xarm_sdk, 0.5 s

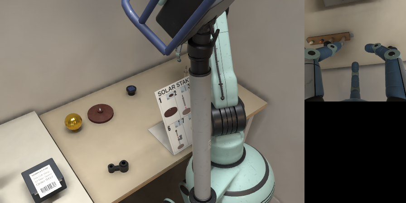R 376 -318 238, 0 1 -100, 75 66 1, 54, tips 0 -41 147, 28 16 147, -28 16 147. Base. Camera -309 697 1020, 49 -56 -67, -75 -66 2
arm.set_servo_cartesian([376.1, -317.5, 238.1, 179.5, -0.5, 131.1])
arm.set_gripper_position(323)
arm.move_thumb(0.0, -41.5, 146.8)
arm.move_index(27.5, 15.9, 146.9)
arm.move_middle(-27.6, 15.9, 146.9)
base.move(0.0, 0.0, 0.0)

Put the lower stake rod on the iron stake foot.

arm.set_servo_cartesian([383.1, -383.5, 174.4, 179.7, 0.3, 120.9])
arm.set_gripper_position(133)
arm.move_thumb(0.0, -26.8, 145.6)
arm.move_index(19.3, 11.1, 144.6)
arm.move_middle(-19.4, 11.1, 144.6)
